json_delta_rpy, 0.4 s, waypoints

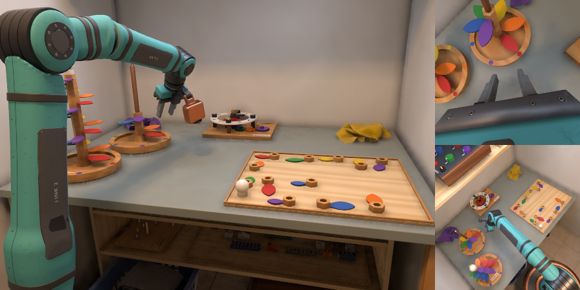R 769 -32 164, 32 43 -84, 81 -59 1, 42. Base. Camera -456 -512 456, 93 22 -31, 21 -98 -4

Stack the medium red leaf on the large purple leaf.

{"arm": {"position": {"x": -90.8, "y": -149.9, "z": -24.4}, "rotation": {"roll": -11.3, "pitch": 8.2, "yaw": -7.6}}, "base": {"forward": -0.1, "left": -0.1, "turn_left": 0.0}}
